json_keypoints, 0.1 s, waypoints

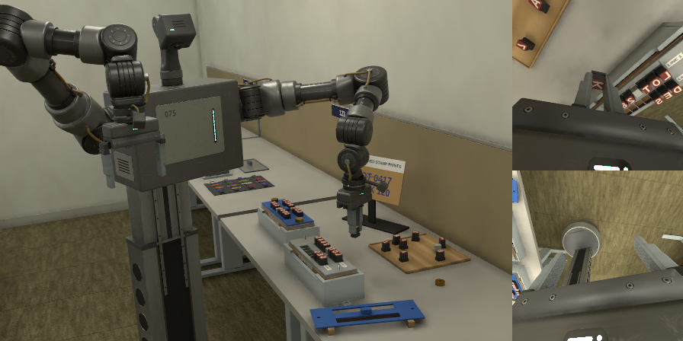R 420 -318 429, 0 0 -100, 0 -100 0, 110. L 450 325 136, 1 0 -100, 15 -99 0, 18. Base. Camera 1559 -852 750, -77 58 -26, 61 79 -6
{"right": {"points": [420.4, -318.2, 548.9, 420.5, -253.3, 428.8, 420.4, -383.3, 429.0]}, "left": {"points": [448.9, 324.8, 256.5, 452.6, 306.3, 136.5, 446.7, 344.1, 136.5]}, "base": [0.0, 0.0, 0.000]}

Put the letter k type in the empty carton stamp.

{"right": {"points": [420.7, -319.3, 548.6, 420.8, -254.3, 428.7, 420.7, -384.3, 428.6]}, "left": {"points": [423.3, 193.3, 258.5, 418.3, 179.3, 138.5, 428.3, 208.0, 138.5]}, "base": [0.1, 0.0, 0.000]}
